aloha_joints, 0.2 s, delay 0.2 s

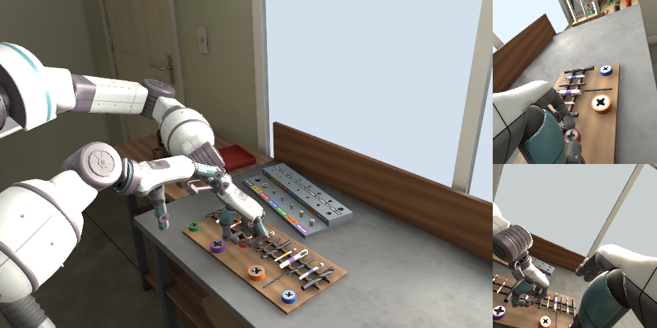R joints 93 34 -73 126 -134 53 -134, 578 161 282, 12 38 -92, 58 72 38, 119, tips 21 -14 152, 30 130 154, 6 130 154. L joints 42 71 -37 123 37 -63 63, 598 360 45, -3 -9 -100, -98 -17 5, 11, tips 24 -36 133, 26 -78 135, 9 -55 79. Torso joints 475. Base. Camera 1068 -556 790, -40 81 -44, 91 42 -5
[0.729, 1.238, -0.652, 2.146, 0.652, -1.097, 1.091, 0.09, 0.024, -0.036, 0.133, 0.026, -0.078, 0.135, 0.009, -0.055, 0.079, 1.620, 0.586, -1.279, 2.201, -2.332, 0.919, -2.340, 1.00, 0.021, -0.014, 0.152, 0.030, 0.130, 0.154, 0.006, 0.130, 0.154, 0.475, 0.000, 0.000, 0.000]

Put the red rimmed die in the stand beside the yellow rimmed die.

[0.812, 1.415, -0.710, 1.909, 1.351, -0.854, 0.259, 0.00, 0.025, -0.043, 0.131, 0.028, -0.070, 0.132, 0.009, -0.056, 0.079, 1.620, 0.586, -1.280, 2.200, -2.333, 0.919, -2.340, 1.00, 0.021, -0.014, 0.152, 0.030, 0.130, 0.154, 0.006, 0.130, 0.155, 0.475, 0.000, 0.000, 0.000]
